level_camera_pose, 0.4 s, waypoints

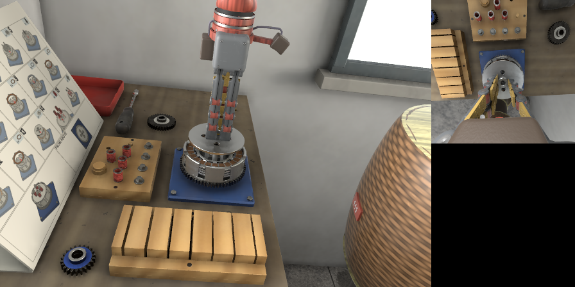R 43 312 542, 0 100 1, -1 -1 100, 24. Base. Camera 1256, 6 55 84, 99 -12 0
R511578385500600501499499600024 B500500500

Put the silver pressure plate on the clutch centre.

R511580386500600500500500600012
